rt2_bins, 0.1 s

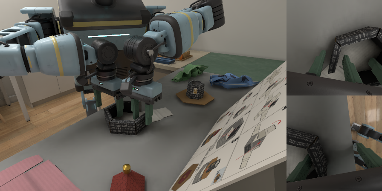R 361 -63 21, -4 -2 -100, -86 -51 4, 100. L 498 14 41, 0 0 -100, -87 -50 0, 39. Base. Camera 919 -150 337, -84 33 -44, 38 93 -1

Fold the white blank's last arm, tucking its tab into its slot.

0 130 125 128 128 128 137 23 130 134 135 128 128 139 163 128 128 128
